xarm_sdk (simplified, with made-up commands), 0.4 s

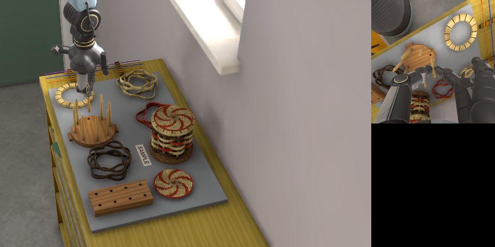R 587 203 160, 5 8 -100, 59 80 10, 1, tips 0 -13 175, 30 99 175, 0 12 177, -30 95 176. Base. Camera 119 -1235 1315, 38 66 -65, 89 -45 7
arm.set_servo_cartesian([586.8, 202.7, 160.1, 174.5, -0.3, 143.4])
arm.set_gripper_position(6)
arm.move_thumb(0.0, -12.7, 175.2)
arm.move_index(30.3, 98.9, 175.1)
arm.move_middle(0.0, 11.6, 177.2)
arm.move_ring(-30.3, 94.8, 175.9)
base.move(0.0, 0.0, 0.0)

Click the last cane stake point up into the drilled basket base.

arm.set_servo_cartesian([585.8, 203.1, 141.0, 174.0, -0.2, 143.5])
arm.set_gripper_position(0)
arm.move_thumb(0.0, 6.6, 165.3)
arm.move_index(30.3, 98.7, 175.2)
arm.move_middle(0.0, -19.2, 160.2)
arm.move_ring(-30.3, 94.7, 176.0)
